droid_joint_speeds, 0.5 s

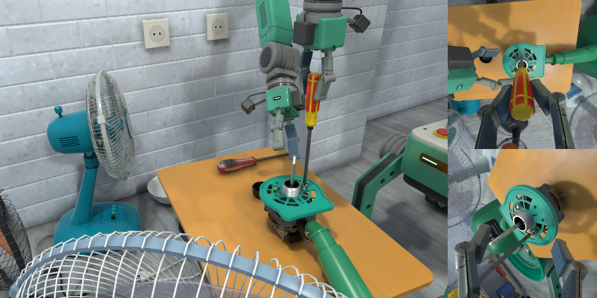R joints 76 38 56 95 47 5 146, 495 -142 410, 30 64 -71, -73 -33 -60, 81. L joints 92 -8 68 71 99 70 -100, 487 -89 558, 1 2 -100, -7 100 2, 24. Torso joints 38. Base. Camera 936 429 788, -40 -79 -46, -89 46 0

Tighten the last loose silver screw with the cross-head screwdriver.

[0.00, 0.00, 0.00, 0.00, 0.00, 0.00, 0.00, 0.31, 0.01, 0.01, 0.03, 0.01, -0.02, 0.03, -0.50, 1.00, 0.000, 0.000, 0.000, 0.000]
